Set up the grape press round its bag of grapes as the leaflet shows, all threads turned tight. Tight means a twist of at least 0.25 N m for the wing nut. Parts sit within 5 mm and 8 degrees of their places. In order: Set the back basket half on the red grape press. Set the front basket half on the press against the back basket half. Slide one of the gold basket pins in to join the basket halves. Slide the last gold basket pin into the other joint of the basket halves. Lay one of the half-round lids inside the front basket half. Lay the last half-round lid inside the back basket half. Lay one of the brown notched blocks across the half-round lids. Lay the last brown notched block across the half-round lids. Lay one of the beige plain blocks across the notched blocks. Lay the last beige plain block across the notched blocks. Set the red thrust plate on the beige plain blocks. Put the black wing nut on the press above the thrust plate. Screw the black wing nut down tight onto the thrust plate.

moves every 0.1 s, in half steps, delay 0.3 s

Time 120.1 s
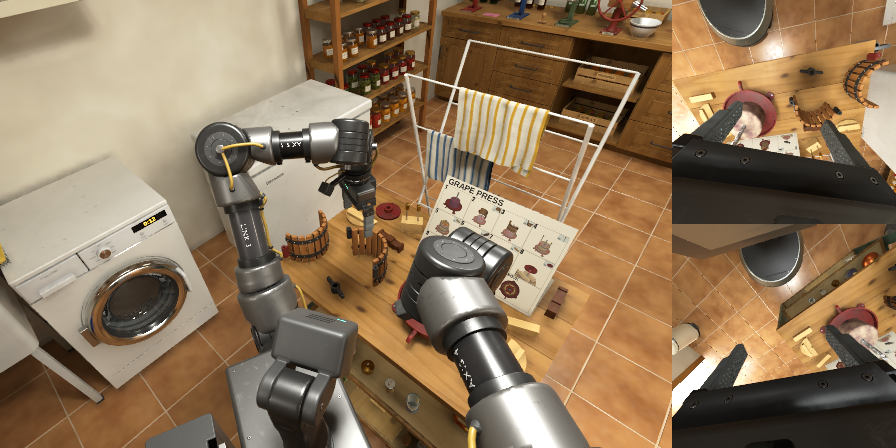C542 R538647333500600500460500592110e536582263 L503661430500600500460500592110e441593410

hold
B499500503
B497500511
B494500522
B491500533
L494500500 B488500542
B485499552
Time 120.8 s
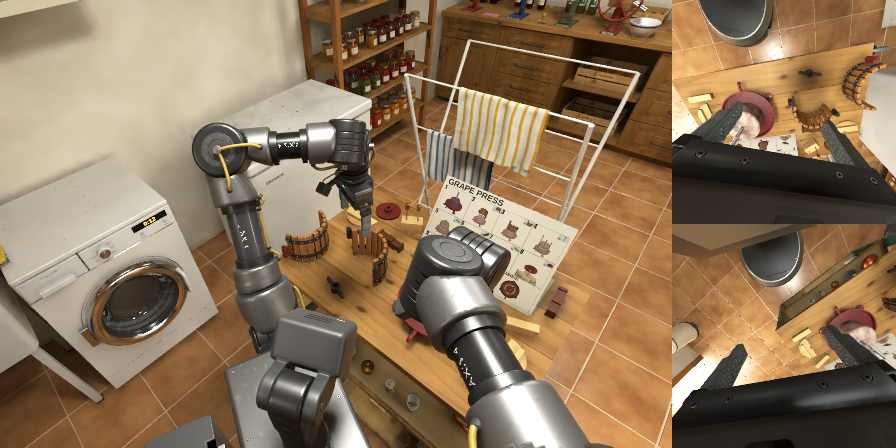C542 R537647334500600500458500591110e536582263 L500661430500600500458500591110e440593409

L496498499 B482499561
R496498499 B480499566
B479499572
B478498577
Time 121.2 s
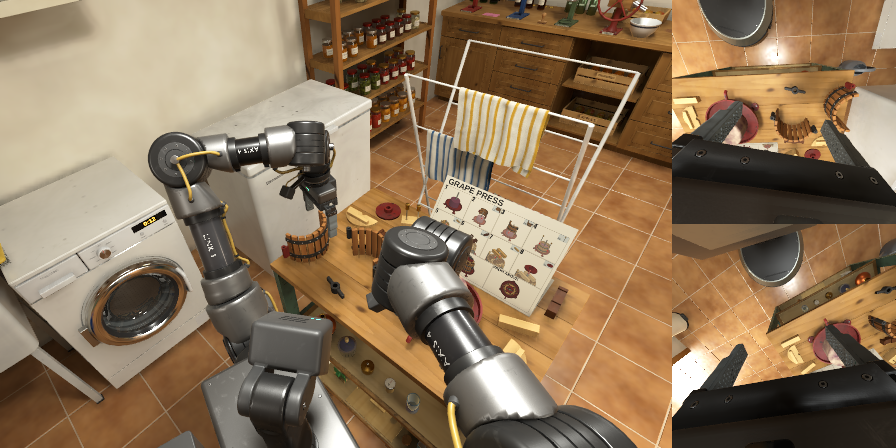C542 R523647341500600500444500583110e534582272 L471661430500600500444500583110e414593399

R500500500 L498500499 B476498581
B476498581
B477498578
B477498578
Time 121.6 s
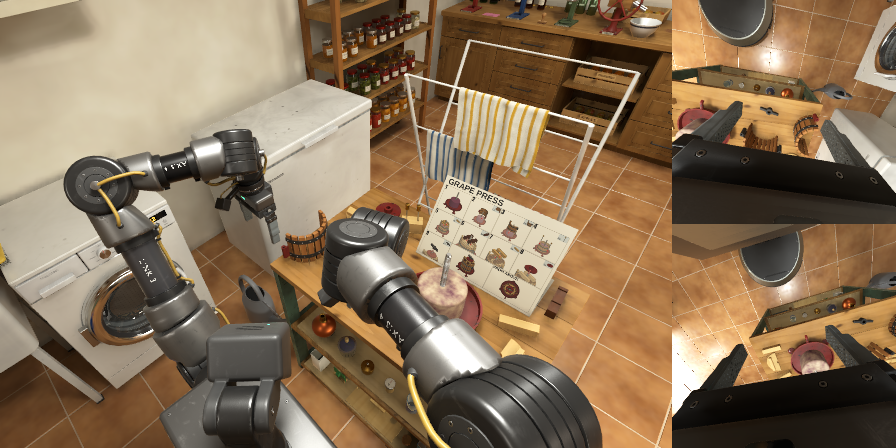C542 R506647347500600500429500571110e530582279 L437661424500600500429500570110e391593385

B478498574
B479499570
B481499564
R502500499 B483499558
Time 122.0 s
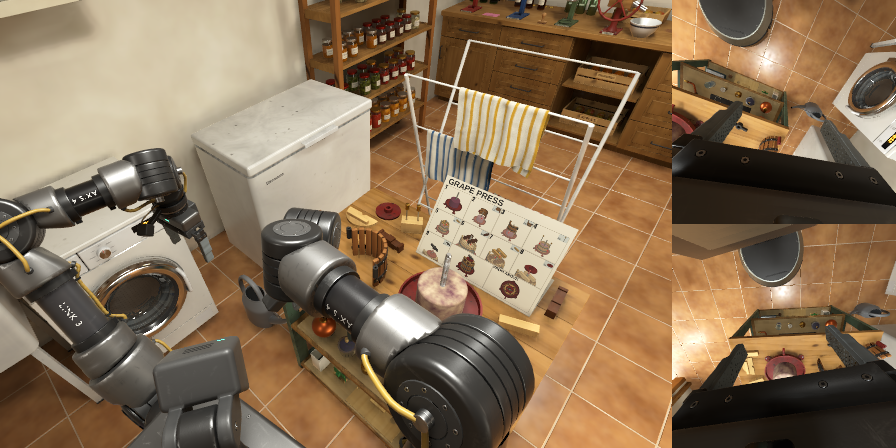C542 R483647348500600500415500552110e522582289 L398661407500600500415500552110e363593359

L504500501 B486499549
B489499539
B492499529
B495500518
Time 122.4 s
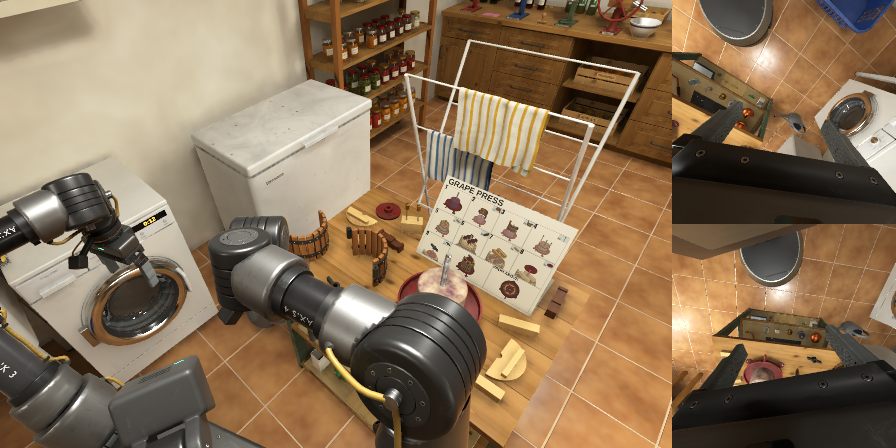C542 R465647346500600500406500535110e515582295 L371661388500600500406500535110e345593333

L503500503 B498500508
R504500501 L505500504 B505500505
B516500509
L503500505 B528500517
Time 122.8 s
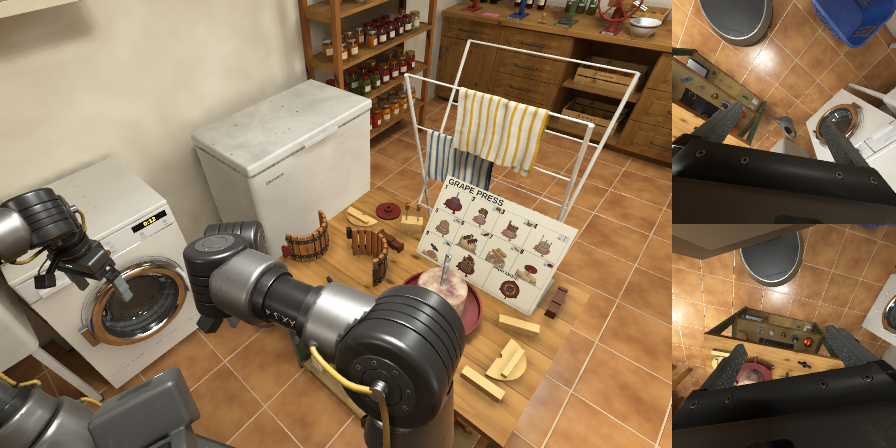C542 R459647344500600500404500528110e511582297 L362661379500600500404500528110e338593319

B539501525
L500504508 B547501531
B555502535
B561502538
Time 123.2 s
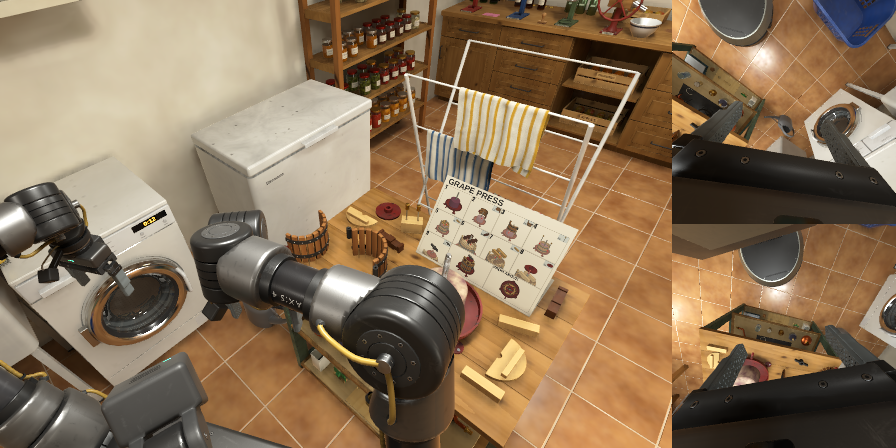C542 R459647352500600501403500525110e512582305 L361660384500600500403500525110e339593323

B567502541
L499500504 B567502541
R499502504 B566503542
B565503541
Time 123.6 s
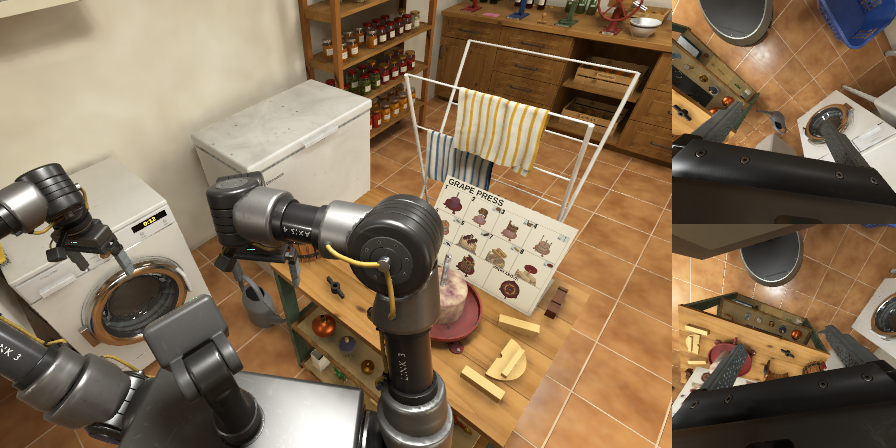C542 R455647380500600500401500513110e514582342 L354660400500600500401500513110e339593338

B560502535
B554502531
B546501528
L503500497 B536501522
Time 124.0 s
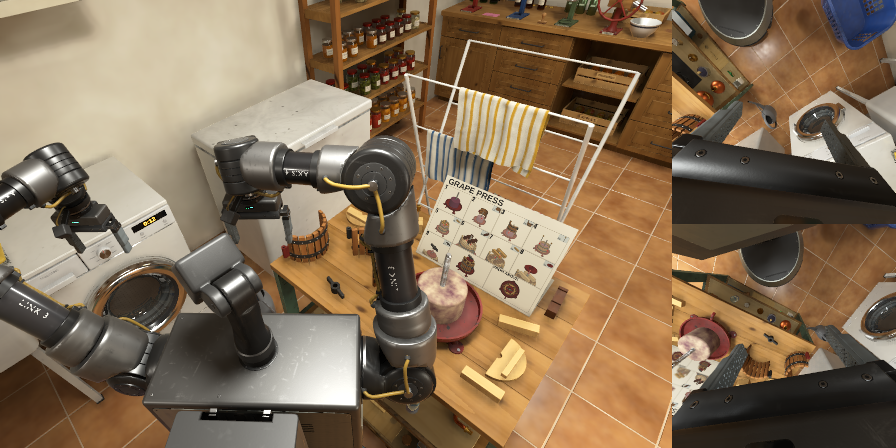C542 R448647405500600500400500503110e511582369 L345661414500600500400500502110e338593347

B525501515
L502498494 B513500508
R502498492 B505500499
B500500491
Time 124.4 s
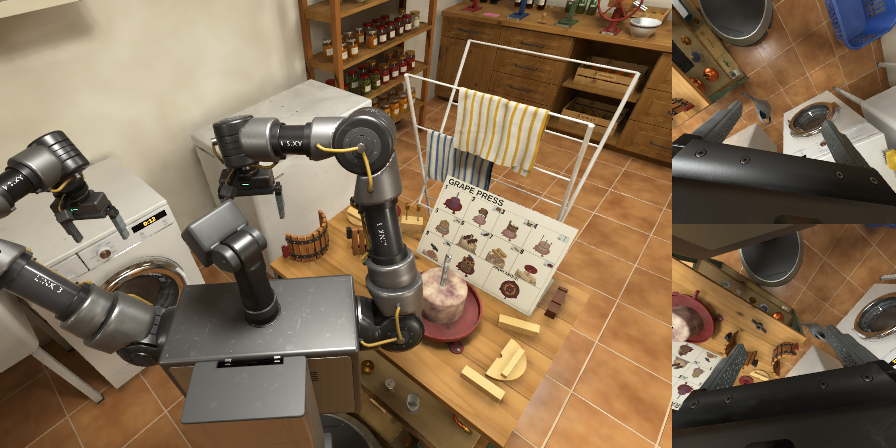C542 R442647423500600500400500495110e507582393 L339661424500600499400500495110e336593358

B499500481
B499500471
L501500504 B500500463
B500500455
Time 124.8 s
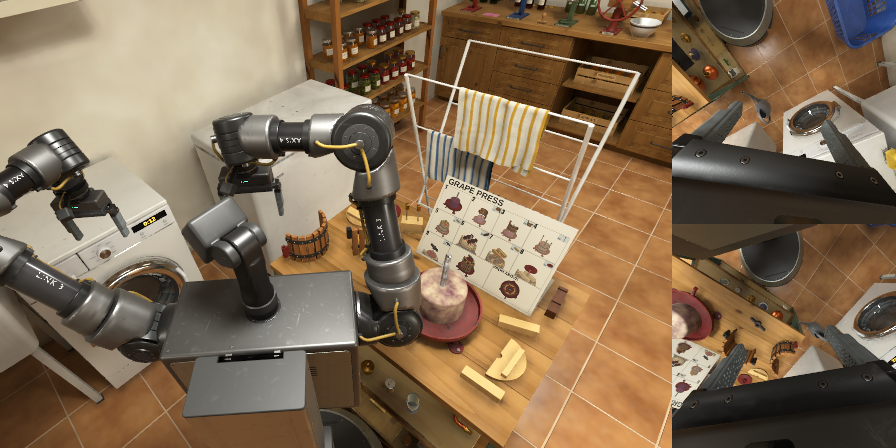C542 R443647424500600500400500496110e507582397 L340661426500600500400500495110e336593361

B500500447
R502498499 L504500501 B500500439
B500500433
R504500501 B500500428
